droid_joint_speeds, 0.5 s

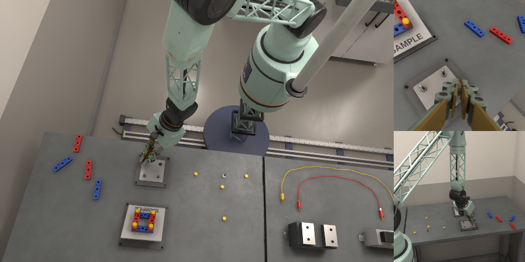R joints -44 54 130 0 -34 0, 554 507 58, 35 34 -87, 69 -72 0, 6. Torso joints 347. Base. Camera 443 903 1226, -7 -43 -90, -99 -8 12

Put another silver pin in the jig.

[0.00, 0.03, -0.01, 0.00, -0.02, 0.00, 1.00, 0.000, 0.000, 0.000, 0.000]
